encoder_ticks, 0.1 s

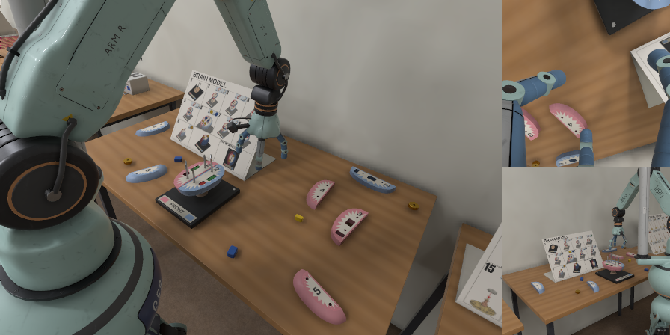R joints -41 32 106 -2 38 -31, 355 324 158, -3 2 -100, 28 96 1, 111, tips 0 -34 147, 68 39 146, -68 39 147. Torso joints 311. Base. Camera 219 -323 598, 14 80 -58, 99 -14 4
1584,2415,3257,2021,2485,1691,111,0,-34,147,68,39,146,-68,39,147,311,0,0,2048

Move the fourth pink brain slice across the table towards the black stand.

1610,2456,3196,2030,2503,1879,111,0,-33,147,68,39,146,-67,39,147,311,0,0,2048
